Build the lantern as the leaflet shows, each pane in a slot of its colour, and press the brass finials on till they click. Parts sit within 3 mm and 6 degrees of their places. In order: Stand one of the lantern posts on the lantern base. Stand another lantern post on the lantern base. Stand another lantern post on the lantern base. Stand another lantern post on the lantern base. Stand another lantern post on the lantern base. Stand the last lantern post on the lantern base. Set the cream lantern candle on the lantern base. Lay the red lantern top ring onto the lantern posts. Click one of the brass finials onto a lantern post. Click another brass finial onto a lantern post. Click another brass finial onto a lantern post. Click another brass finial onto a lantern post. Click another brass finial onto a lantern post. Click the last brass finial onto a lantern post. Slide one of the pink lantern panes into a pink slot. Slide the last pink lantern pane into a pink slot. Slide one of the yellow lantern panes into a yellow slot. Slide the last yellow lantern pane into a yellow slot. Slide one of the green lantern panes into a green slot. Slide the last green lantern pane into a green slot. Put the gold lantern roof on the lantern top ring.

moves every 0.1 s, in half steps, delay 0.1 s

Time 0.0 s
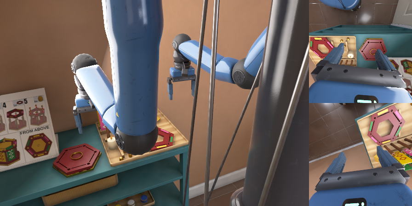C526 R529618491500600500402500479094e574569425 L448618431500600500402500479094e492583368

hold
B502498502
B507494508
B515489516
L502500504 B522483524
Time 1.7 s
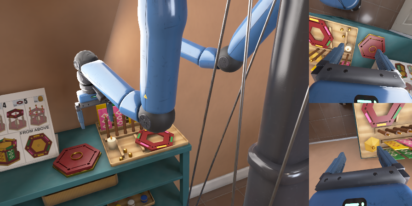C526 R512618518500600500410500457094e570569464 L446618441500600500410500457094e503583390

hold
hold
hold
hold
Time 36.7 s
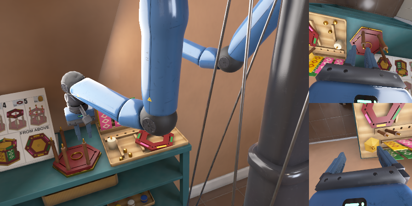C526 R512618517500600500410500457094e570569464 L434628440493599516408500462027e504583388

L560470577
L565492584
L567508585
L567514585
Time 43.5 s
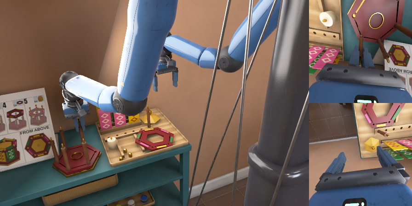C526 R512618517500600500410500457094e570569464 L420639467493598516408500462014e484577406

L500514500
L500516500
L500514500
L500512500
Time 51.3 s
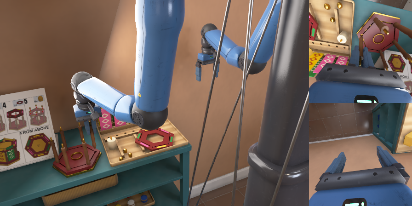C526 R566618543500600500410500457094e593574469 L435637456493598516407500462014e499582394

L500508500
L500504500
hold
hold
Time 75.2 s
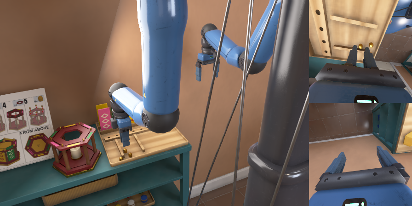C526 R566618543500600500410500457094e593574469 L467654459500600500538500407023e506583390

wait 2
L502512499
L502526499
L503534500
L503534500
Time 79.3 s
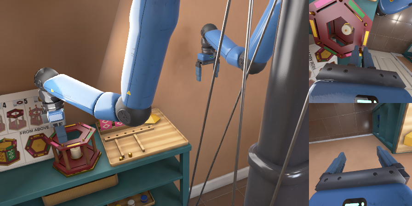C526 R566618543500600500410500457094e593574469 L417627430500600500538500408014e487580395

hold
L500500500
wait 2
L500508500
L500518497
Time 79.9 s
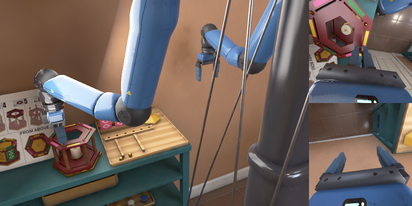C526 R566618543500600500410500457094e593574469 L416628430500600500538500408014e488580395

L500526497
L500528500
L500528500
L503532497
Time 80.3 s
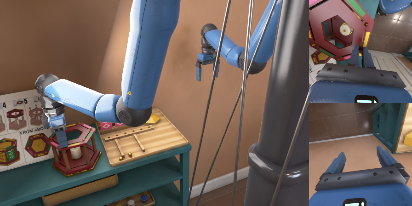C526 R566618543500600500410500457094e593574469 L416632430500600500538500408014e488580395

L503532497
L502528499
hold
hold
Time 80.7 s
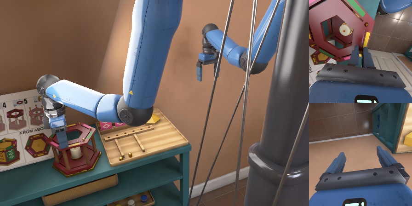C526 R567618543500600500410500457094e593574469 L416633430499600500538500408014e488580395

hold
L502522499
L502516499
L502510499
L502504499500500497514
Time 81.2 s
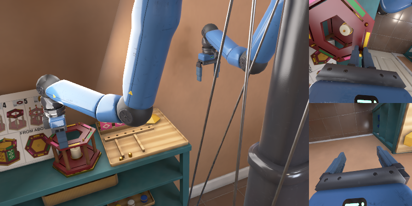C526 R567618543500600500410500457094e593574469 L416633430499600500538500408014e488580395

L502502499
hold
hold
hold
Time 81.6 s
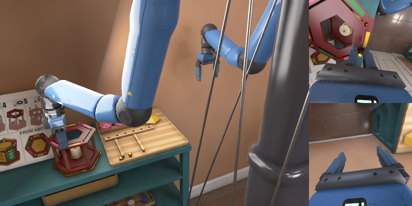C526 R566618543500600500410500457094e593574469 L416633430500600500538500408028e488580395

hold
L500500500
L500490500
L500476500
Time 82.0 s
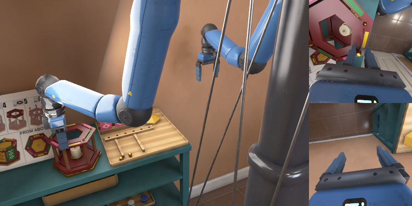C526 R566618543500600500410500457094e593574469 L417633430500600500538500408028e488580395

L497468500500500503500
L496470498498500504500
L496482498497500505500
L493494498498500507500
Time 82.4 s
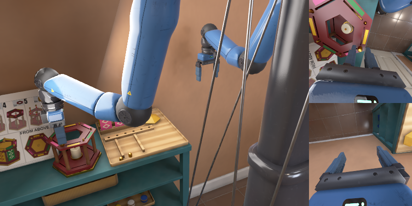C526 R566618543500600500410500457094e593574469 L416626429498600499538500408028e488580395

L496500498498500504500
hold
L499500498
L499500498500500500472
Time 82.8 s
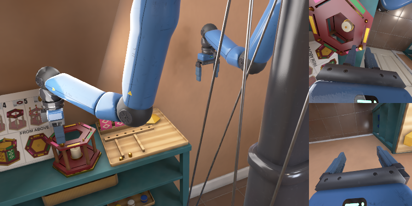C526 R566618543500600500410500457094e593574469 L415626429495600498538500408028e488580395

L500500500
hold
hold
hold
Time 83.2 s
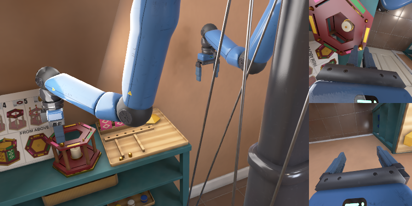C526 R566618543500600500410500457094e593574469 L415626429495600498538500408011e488580395

hold
L500502500
L502508499
L502514499
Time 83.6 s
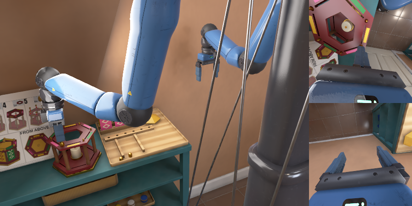C526 R566618543500600500410500457094e593574469 L415627429495600498538500408000e488580395

L500520500
L500526500
L502534499
L500540497
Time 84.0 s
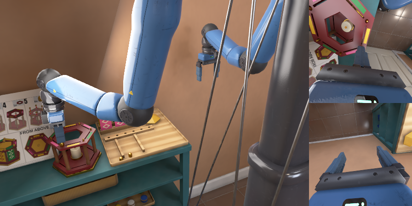C526 R567618543500600500410500457094e593574469 L415628429494600499538501408000e488580395

L500540497
hold
hold
L503524497
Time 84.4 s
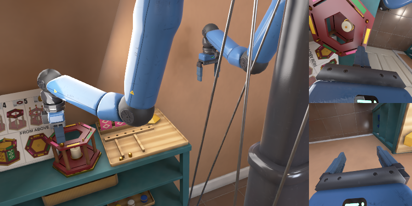C526 R567618543500600500410500457094e593574469 L415628429493600499538501408000e488580395

L506506498
L511486504499500498500
L526468510498500501523
L559474522498500504500
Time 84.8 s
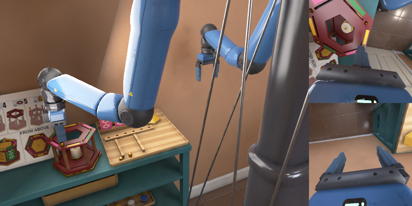C526 R566618543500600500410500457094e593574469 L416627430495600498538500408000e489581395

L589496531498500504500
L601514536498500504500
L600524537499500506500
L596530538499500506500
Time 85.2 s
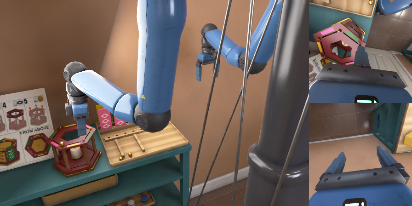C526 R566618543500600500410500457094e593574469 L436626437491600496538500408000e500583391

L593534538498500504500
L594538537498500504500
L593544535498500504500
L585554532498500504500
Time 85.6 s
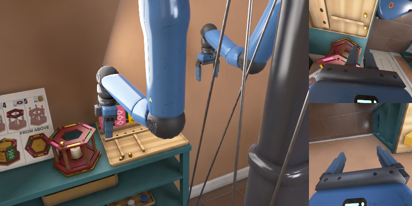C526 R566618543500600500410500457094e593574469 L456634445487599494538500408023e509583384

L574564528500500503500
L552562520
L529556513500500500500
L513542507
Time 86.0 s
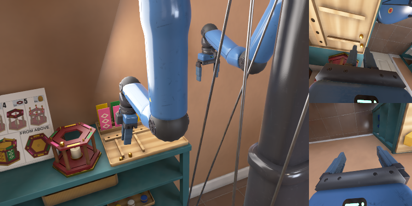C526 R566618543500600500410500457094e593574469 L470647450484598493538500408023e511583381

L504530502
L501518502
L500508500
L500502500
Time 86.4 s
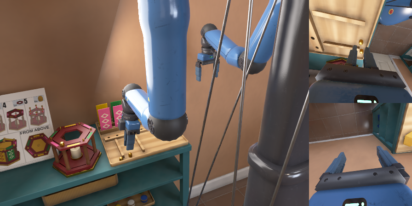C526 R566618543500600500410500457094e593574469 L471653451484599493538500408023e510583382

hold
L500500500
hold
L500500500
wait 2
L500512500
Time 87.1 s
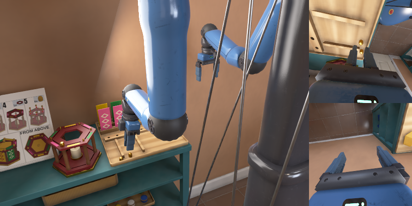C526 R566618543500600500410500457094e593574469 L471653451484599493538500408023e510583382

L501526502
L501534502
L500536500
L502530499
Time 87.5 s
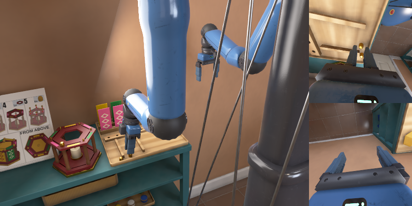C526 R566618543500600500410500457094e593574469 L471659451484599493538500408023e510583383

L502520499
L500512500
L499506498
hold
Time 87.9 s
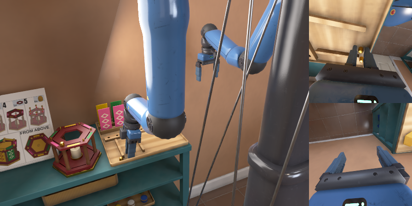C526 R566618543500600500410500457094e593574469 L471663451484599493538500408023e509583384

hold
L500500500500500500477
hold
hold
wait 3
